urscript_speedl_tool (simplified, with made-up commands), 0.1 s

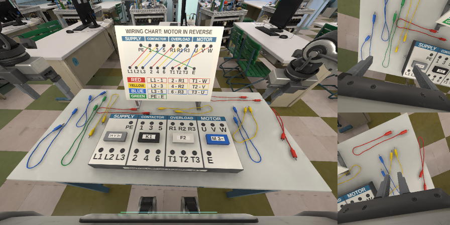R 417 311 351, 13 96 23, 97 -8 -22, 21. L -400 258 293, 0 100 0, 100 0 0, 110. Base. Head 0 50. Camera 494, 0 77 64, 100 0 0

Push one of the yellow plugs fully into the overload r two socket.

right: speedl(in_tool([0.087, -0.012, 0.227, -0.15, 0.82, 0.62]), a=5)
right: rq_move(205)
left: speedl(in_tool([0.000, 0.000, 0.000, 0.00, 0.00, 0.00]), a=5)
left: rq_move(0)
set_base([0.000, 0.000, 0.00])
set_head([0.00, 0.00])
